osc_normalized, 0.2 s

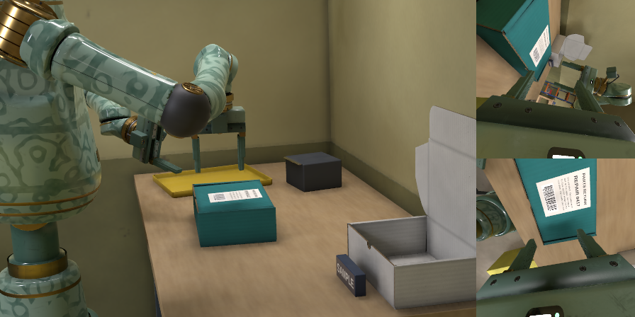R 397 -74 1011, -1 2 -100, 100 -7 -1, 80. L 327 73 1018, 64 -72 -26, 20 -18 96, 80. Base. Camera 160 -1687 1377, 17 96 -21, 98 -18 -5

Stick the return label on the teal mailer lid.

[0.010, -0.153, 0.113, 0.000, -0.006, 0.000, -0.46, 0.003, -0.002, 0.021, 0.000, 0.000, 0.000, -0.45, 0.000, 0.000, 0.000]
